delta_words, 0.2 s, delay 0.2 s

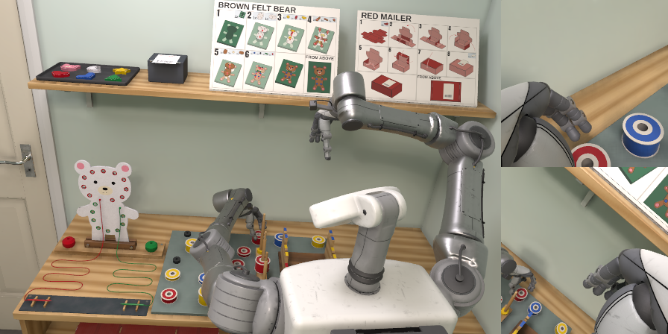R 239 496 1126, 0 100 0, -11 0 99, 104, tips 9 -10 133, 25 112 135, 7 113 135, -11 113 131. L 104 999 1387, 44 88 -16, -34 0 -94, 63, tips 12 -11 134, 26 -91 136, 6 -91 136, -11 -43 71. Base. Camera 1058, 3 46 89, 100 -7 0

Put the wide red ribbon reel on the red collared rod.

R right 0 tipaway 0 L down 20 away 2 tipaway 0 close 16t501492500i500508500m500508500r500500499 B500500500
